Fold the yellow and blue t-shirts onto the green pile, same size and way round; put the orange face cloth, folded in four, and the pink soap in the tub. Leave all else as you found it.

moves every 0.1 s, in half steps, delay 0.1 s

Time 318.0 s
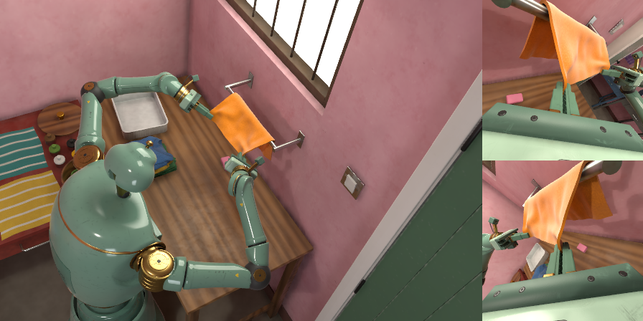C551 R539832519502541591585548477003e557840407 L509832568585541467487456411003e392825575

R461464472482504520500 L459464472485496530500
R460466470480504522500 L458466470485496528500
R460468470478504523500 L458466470487496528500
R458468468478502523500 L456466469487496530500
R458468466478502523500 L456468467487496530500
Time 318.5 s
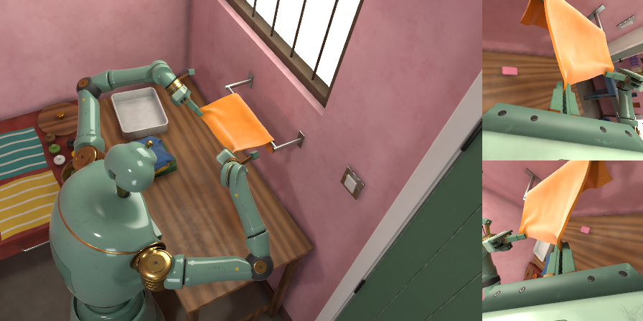C551 R529823512496556583573558464003e556828410 L498823560574557464503444417003e391818574

R458468466478502523500 L458470466487496530500
R462470466478502523500 L458470466487496528500
R466478466478502523500 L462476464487496528500
R472486463478502521500 L465486460489496527500
R481498458480498518500 L473498455489496525500
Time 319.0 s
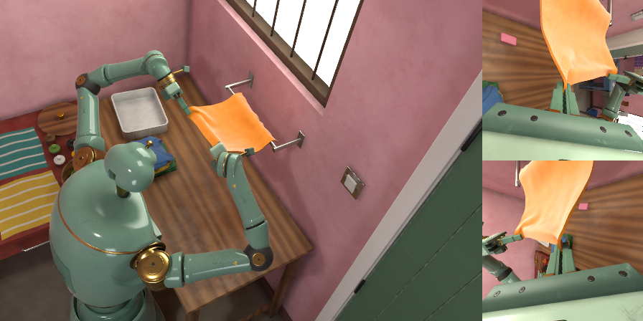C551 R518816503484569571560563451003e554819412 L487816551559569458521437425003e392812572

R489506455484496516500 L481508452490494521500e499484494
R497516454486494516500 L486516449492492519500
R501524454485494514500 L488522447492492517500
R505530455485494514500 L492530449492492517500
R507534459487496511500 L497534454492494515500
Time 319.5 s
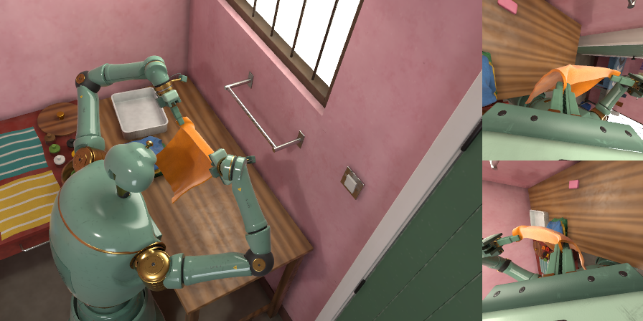C551 R517820491471575559553564445003e556823405 L483820537548575455537436433003e393810572

R512538462489496507500 L503540457495496511500
R516542466491496505500 L508544463497496508500
R521546468492496505500 L512546466497496508500
R521546470492498505500 L515548468497496506500
R523548471492498503500 L514548466497496506500
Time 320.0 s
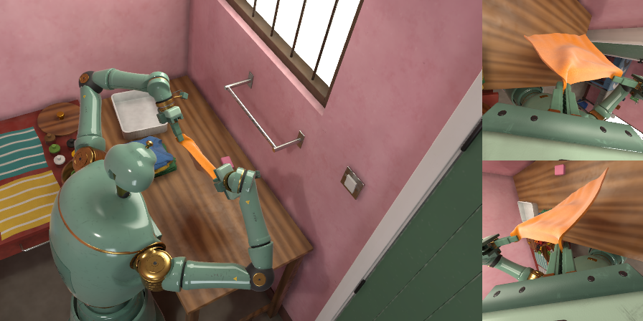C551 R521831482463577552551563442003e557831396 L485831527542578454546437437003e397811573

R521546473492498503500 L513546468497496506500
R517538476494498503500 L511538475
R512526483494498503500 L508528483498498504500
R507514489 L503516490
R502504496
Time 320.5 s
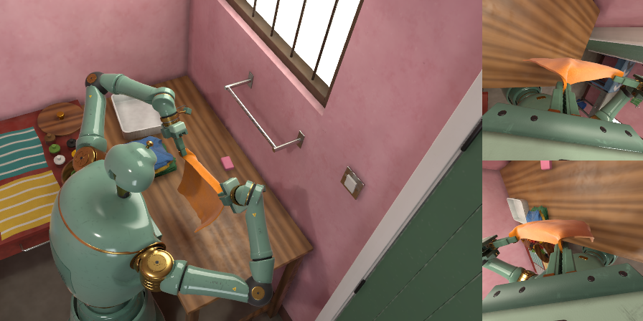C551 R525841477460578547551562440003e556836390 L488841520540579453551438440003e401812573

hold
hold
hold
hold
hold
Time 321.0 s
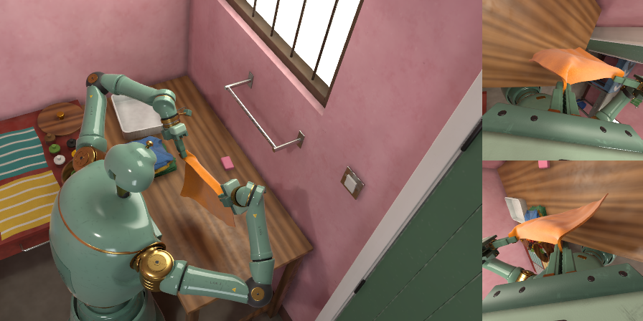C551 R525841476460579547551562440003e556836390 L488842520540579453551438440003e402812573

hold
hold
hold
hold
hold
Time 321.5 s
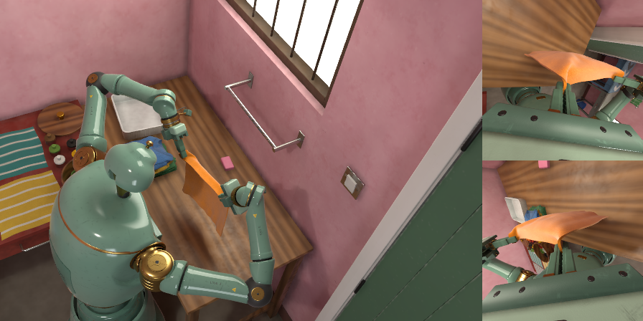C551 R525841476460579547551562440003e556836390 L488842520540579453551438440003e401812573

hold
hold
hold
hold
hold
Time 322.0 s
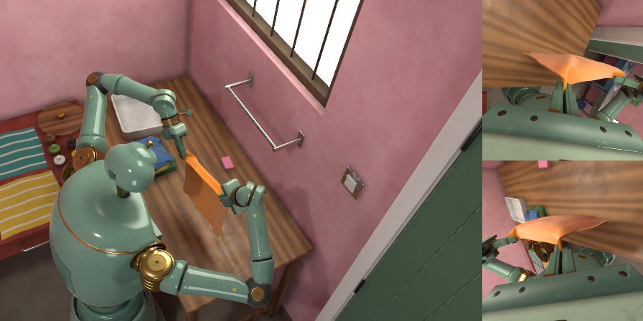C551 R525841476460579547551562440003e556836390 L488842520540579453551438440003e401812573

hold
hold
hold
hold
hold
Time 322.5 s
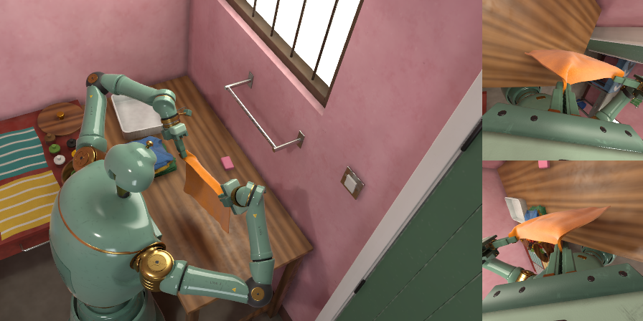C551 R525841476460579547551562440003e556836390 L488842520540579453551438440003e401812573

hold
hold
hold
hold
hold
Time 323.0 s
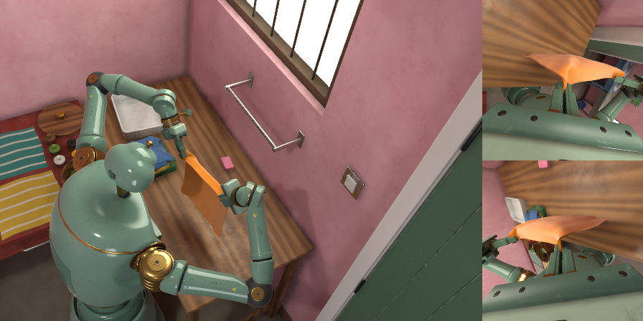C551 R525841476460579547551562440003e556836390 L488842520540579453551438440003e401812573

hold
hold
hold
hold
hold
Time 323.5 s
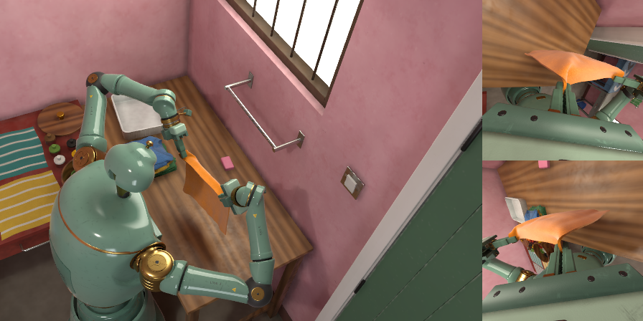C551 R525841476460579547551562440003e556836390 L488842520540579453551438440003e401812573

hold
hold
hold
hold
hold
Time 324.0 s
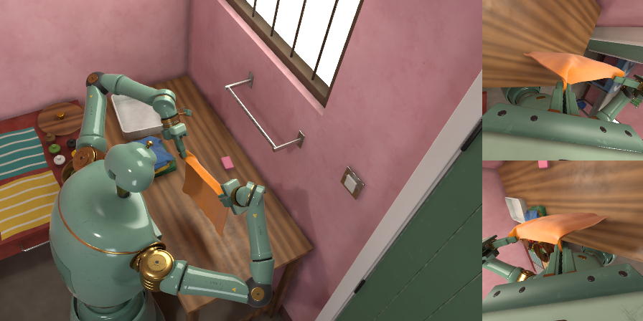C551 R525841476460579547551562440003e556836390 L488842520540579453551438440003e401812573

hold
hold
hold
hold
hold
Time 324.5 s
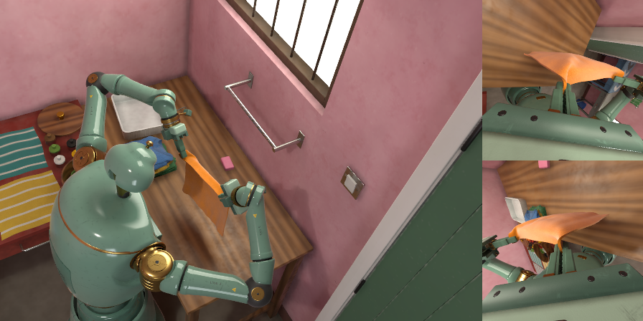C551 R525841476460579547551562440003e556836390 L488842520540579453551438440003e401812573

hold
hold
hold
hold
hold
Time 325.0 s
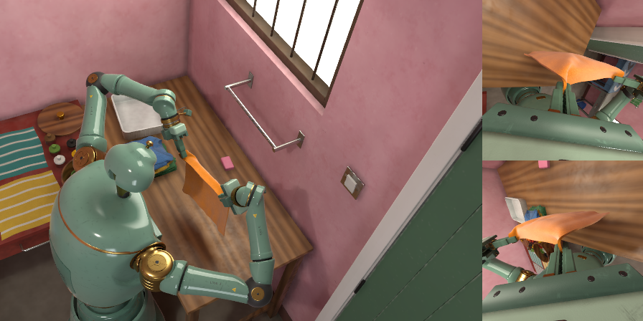C551 R525841476460579547551562440003e556836390 L488842520540579453551438440003e401812573

hold
hold
hold
hold
hold
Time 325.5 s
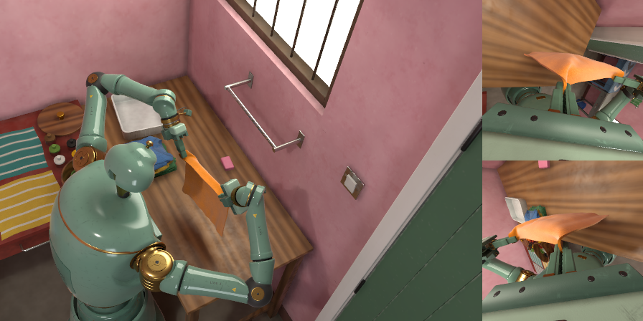C551 R525841476460579547551562440003e556836390 L488842520540579453551438440003e401812573

R500500500
R500508500 L500508500e498496498
R500518500 L498520500
R498532500 L498532500
R498542500500502498500 L498542500
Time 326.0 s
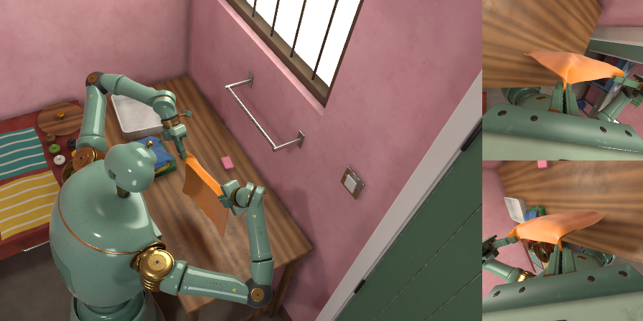C551 R525844477460579547551562440003e556838389 L488844520540579453551438440003e401812574

R500548502 L500548500
R502548502 L502548500
R507546505 L506546503
R511544509 L511544509
R515542512 L513544513
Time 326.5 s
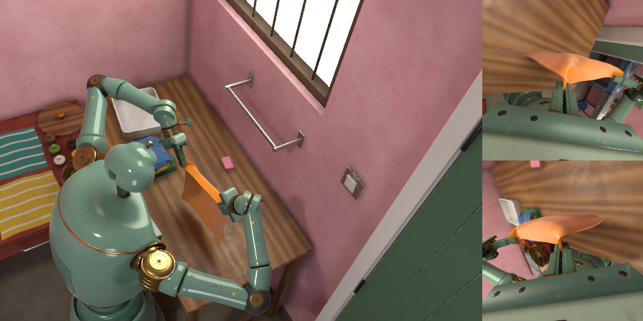C551 R526857478461579547551561440003e555844387 L489857521540579453551439440003e402817575

R518540516 L518542516
R520540518 L520538518
R522538520 L522538520
R524536519498500502500 L522536520498498502500e520506502
R526534519 L524534519496500502500
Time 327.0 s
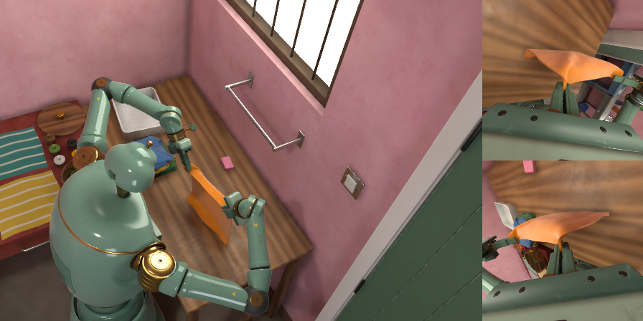C551 R531868482460579547551561440003e555849389 L494868525539579453551439440003e406821576

R527534521498502502500 L527534521498500502500
R527536521496502502500 L527536521498498502500
R527534521 L525534521498498502500
R525534521498500502500 L525534521498500502500
R525534521498502502500 L525534521498500502500
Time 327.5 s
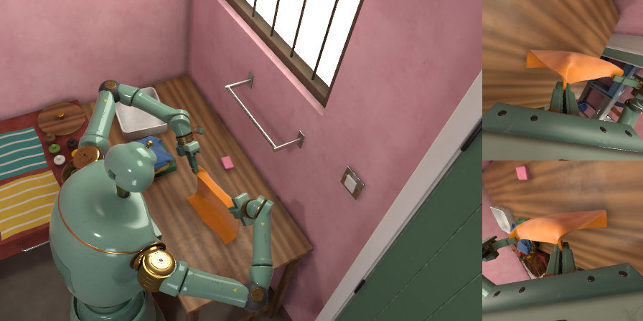C551 R538877488458579545549561438003e555852394 L501878531538579451553438441003e413825577

R527534521 L525534523
R527534521 L527534521
R525534521500500500500 L527534521
R524534519 L522532520
R520532516 L518532516
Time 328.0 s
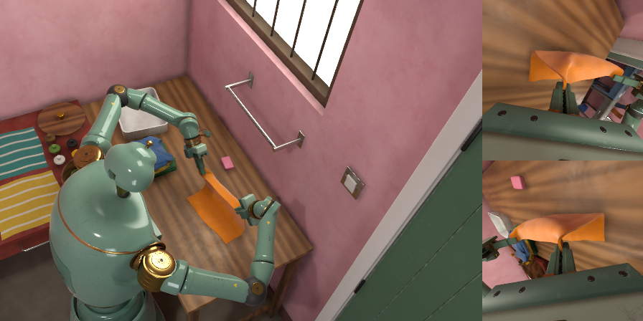C551 R545887494457579544548561438003e555856400 L508887537537579451553439442003e420829577

R509528507502502496500 L509528507502498498500
R500524498505502493500 L500524500506498495500
R487520487509500491500 L485520490509500491500
R478516480509500489500 L476518481509500489500
R469516475509500489500 L469516475509500489500e472496503
